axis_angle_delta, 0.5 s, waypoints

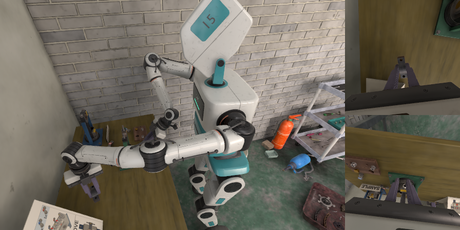R 432 -32 908, 65 5 -76, -11 99 -3, 25. L 643 223 913, 0 2 -100, -90 -43 -1, 23. Base. Camera 329 669 1648, -8 -79 -61, -99 11 -2

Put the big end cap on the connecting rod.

right position: 1.0 -10.5 2.4; rotation: -0.23 0.30 -0.93 16.9; gripper: 3.8
left position: -0.4 -4.0 6.0; rotation: -0.22 -0.28 0.93 21.0; gripper: 0.0
base: 0.0 0.0 0.0
